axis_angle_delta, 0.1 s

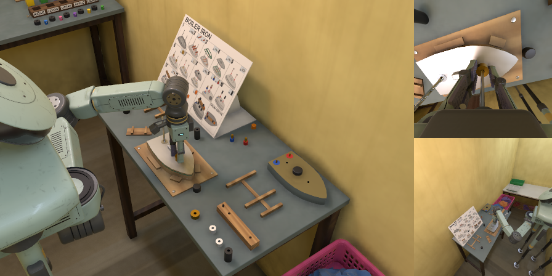R 602 152 61, 0 0 -100, -28 -96 0, 24. Base. Camera 122 -726 1023, 41 62 -67, 83 -55 0

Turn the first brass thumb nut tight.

position: 0.1 0.1 0.0; rotation: 0.59 -0.39 -0.71 0.7; gripper: 3.4
base: 0.0 0.0 0.0
